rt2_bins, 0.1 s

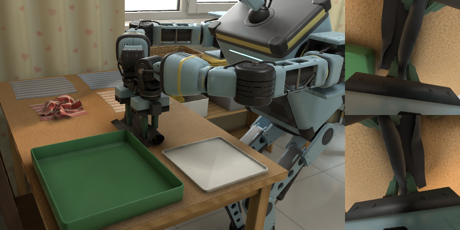R 556 -114 20, -1 1 -100, 100 -1 -1, 20. L 557 1 21, 1 2 -100, -100 1 -1, 20. Base. Camera 1028 847 506, -50 -77 -40, -85 53 5

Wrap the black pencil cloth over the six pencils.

0 128 128 128 128 128 128 212 128 128 128 128 128 128 213 128 128 128
